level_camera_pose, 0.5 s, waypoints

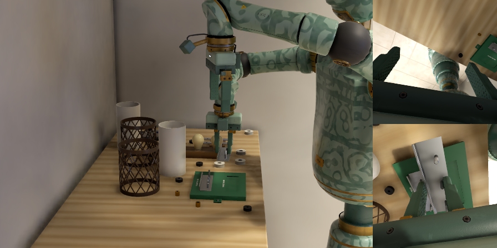R 121 584 1725, 0 100 1, 99 0 -16, 28. L 79 314 1285, 0 100 0, -16 0 99, 110. Base. Camera 1593, 0 28 96, 100 0 0
R530646681500600501599500484028 L520578571500600500484500599110 B500500500

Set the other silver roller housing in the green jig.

R533659674500600500599500490019
